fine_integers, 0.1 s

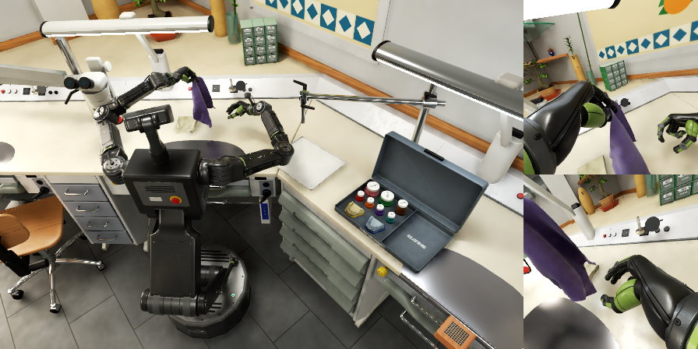R 571 -167 138, -17 85 -50, 98 20 0, 29, tips 15 25 124, 24 69 125, 7 69 125, -10 41 66, -22 39 59. L 581 -18 329, 35 -53 -78, -88 11 -47, 0, tips 12 -60 116, 21 -53 124, 5 -40 116, -10 -43 56, -22 -42 51. Base. Camera -938 -536 1235, 69 10 -71, 8 -99 -6
57124,-16707,13786,-13954,-17037,-8060,2916,1454,2498,12411,2406,6911,12532,658,6916,12542,-1004,4065,6589,-2165,3912,5945,58101,-1811,32941,17916,-22979,10326,0,1203,-5984,11551,2101,-5260,12422,504,-3985,11631,-1016,-4330,5597,-2181,-4176,5110,0,0,0

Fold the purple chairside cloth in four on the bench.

57123,-16704,13787,-13954,-17037,-8060,2935,1476,2548,12412,2406,6873,12526,657,6875,12533,-1007,4076,6559,-2128,3923,5894,58097,-1812,32940,17915,-23010,10318,0,1896,-7042,10863,1936,-3751,11730,496,-4030,11823,-1028,-4360,5574,-2113,-4092,5168,-18,1,0
